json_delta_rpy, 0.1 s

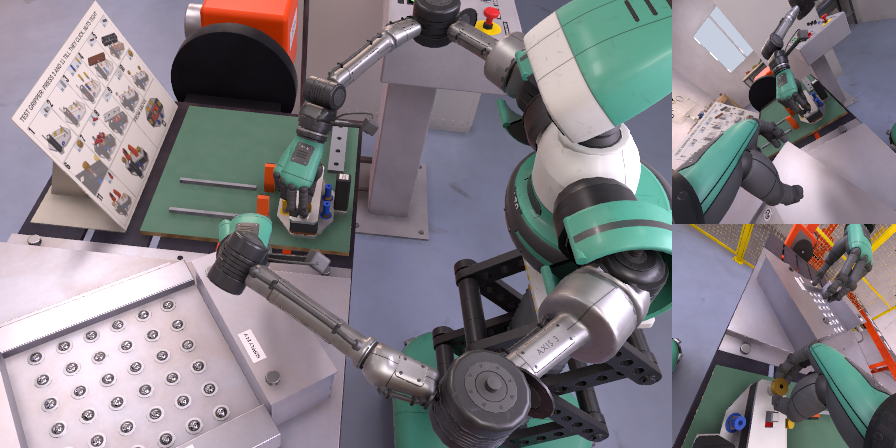R 498 -97 91, 0 -1 -100, 38 93 -1, 18, tips 14 27 124, 24 60 126, 7 60 126, -10 40 61, -21 40 55. L 561 117 178, 1 -21 -98, -4 98 -21, 67, tips 15 -6 125, 24 -88 126, 6 -88 125, -10 -40 66, -21 -39 59. Base. Camera 480 752 951, -4 -68 -73, -100 -2 7

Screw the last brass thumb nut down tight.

{"right": {"position": {"x": 0.4, "y": -0.5, "z": -0.8}, "rotation": {"roll": -0.1, "pitch": 0.3, "yaw": -8.8}, "grip": 0.04}}
